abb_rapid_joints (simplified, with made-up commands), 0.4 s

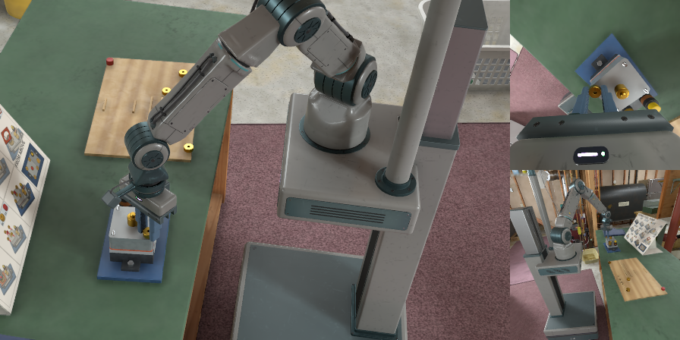R joints -63 38 -24 103 22 43 -30, 422 362 106, 0 1 -100, 83 -55 -1, 22. Torso joints 512. Base. Camera 194 1416 1286, 2 -73 -68, -99 -10 8
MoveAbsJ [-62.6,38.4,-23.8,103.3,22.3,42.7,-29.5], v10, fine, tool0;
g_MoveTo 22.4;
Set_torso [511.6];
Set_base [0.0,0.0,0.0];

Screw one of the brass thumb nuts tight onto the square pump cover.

MoveAbsJ [-71.3,41.7,-36.1,103.3,34.0,46.1,11.8], v150, fine, tool0;
g_MoveTo 11.0;
